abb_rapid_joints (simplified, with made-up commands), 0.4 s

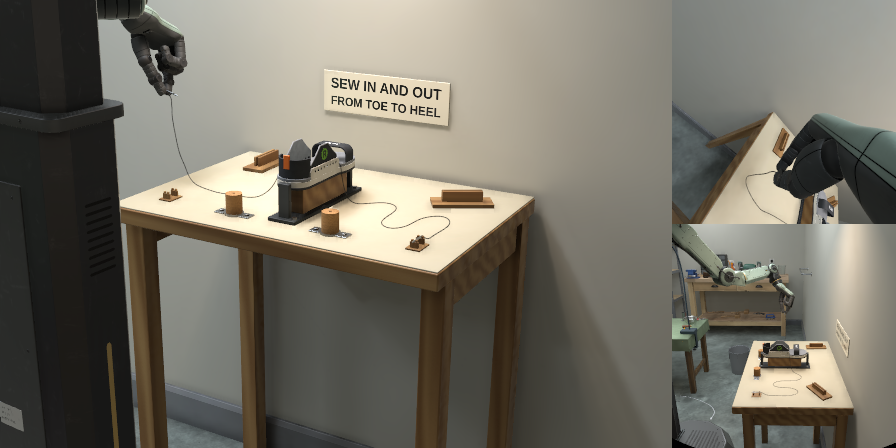R joints -50 37 60 -35 -91 42, 568 407 996, -13 -35 -93, 99 -4 -13, 0, tips 19 48 148, 22 66 150, 8 53 81, -14 50 72. Torso joints 817. Base. Camera -889 -977 1380, 79 52 -33, 55 -83 1
MoveAbsJ [-50.1,37.0,59.6,-34.9,-90.7,42.0], v10, fine, tool0;
g_MoveTo 0.0;
Set_thumb [19.1,47.7,148.3];
Set_index [21.9,66.2,150.0];
Set_middle [8.4,53.1,81.3];
Set_ring [-13.6,49.6,72.0];
Set_torso [816.6];
Set_base [0.0,0.0,0.0];

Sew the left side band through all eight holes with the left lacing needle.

MoveAbsJ [-46.3,33.9,59.9,-34.3,-93.6,33.6], v200, fine, tool0;
Set_thumb [20.2,51.4,147.3];
Set_index [22.9,62.4,148.9];
Set_middle [8.4,53.1,81.4];
Set_ring [-13.6,49.6,72.1];
